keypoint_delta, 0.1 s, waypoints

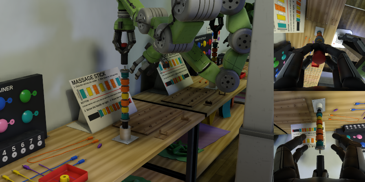R 19 335 1464, -48 78 39, -63 0 -78, 70, tips 18 -43 147, 18 43 147, -18 43 147, -18 -43 147. L -56 247 1524, 1 100 0, 92 0 -39, 0, tips 18 6 146, 18 -7 146, -18 -10 145, -18 5 145. Base. Camera 1414, 0 28 96, 100 0 0

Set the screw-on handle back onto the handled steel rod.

R501500501496501495502500503t500500500i500500500m500500500r500501500 L502506500499499500499499499t499491496i506515493m506514494r504485493 B500500500
